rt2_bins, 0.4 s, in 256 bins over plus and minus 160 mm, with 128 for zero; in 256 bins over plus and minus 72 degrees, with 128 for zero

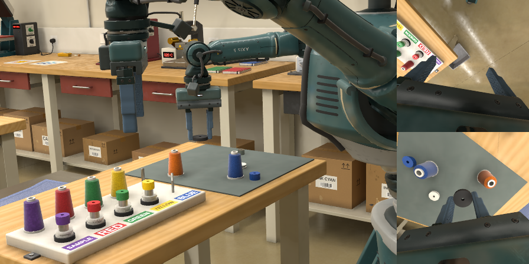R 350 -500 101, 1 0 -100, 100 9 1, 38. L 448 130 280, 0 0 -100, 0 100 0, 110. Base. Camera 339 1143 479, 1 -98 -22, -100 0 -5

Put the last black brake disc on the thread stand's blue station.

0 149 201 128 128 128 140 190 128 128 128 128 128 128 0 128 128 128
